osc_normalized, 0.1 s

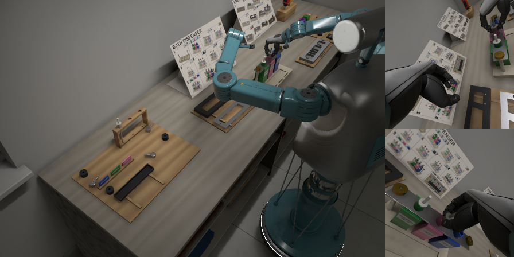R 635 -112 169, 10 -6 -99, 95 30 7, 7, tips 15 35 124, 24 57 125, 7 57 125. L 619 174 224, 1 0 -100, -92 39 0, 27, tips 15 -26 124, 24 -68 125, 7 -68 125. Base. Camera -470 1004 1139, 61 -35 -72, -49 -87 1

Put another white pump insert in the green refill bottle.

[0.000, 0.000, 0.000, 0.000, 0.000, 0.000, 1.00, -0.002, -0.014, 0.005, 0.000, 0.000, 0.000, 0.000, 0.000, 0.000, 0.000, 0.000, 0.000, 0.000, 0.000, 0.000, 0.44, 0.000, 0.000, 0.000, 0.000, 0.000, 0.000, 0.000, 0.000, 0.000, 0.000, 0.000, 0.000]
